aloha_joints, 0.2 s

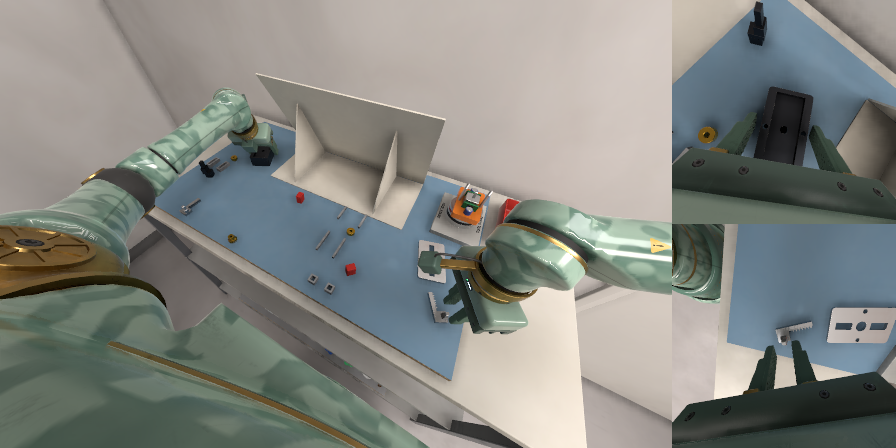R joints 111 26 -110 125 -115 86 -47, 362 -79 66, 0 0 -100, 87 49 0, 23. L joints 46 58 -25 76 72 -85 -127, 586 566 37, 45 22 -87, 45 -89 0, 74. Torso joints 287. Base. Head 30 52. Camera 152 38 465, 53 31 -79, 50 -86 0
[0.805, 1.011, -0.439, 1.330, 1.259, -1.483, -2.208, 0.67, 1.930, 0.457, -1.916, 2.182, -2.006, 1.495, -0.820, 0.20, 0.287, 0.000, 0.000, 0.000, 0.526, 0.907]

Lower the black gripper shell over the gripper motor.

[0.805, 1.011, -0.440, 1.332, 1.258, -1.484, -2.206, 0.43, 1.930, 0.457, -1.916, 2.182, -2.006, 1.495, -0.820, 0.20, 0.287, 0.000, 0.000, 0.000, 0.526, 0.907]
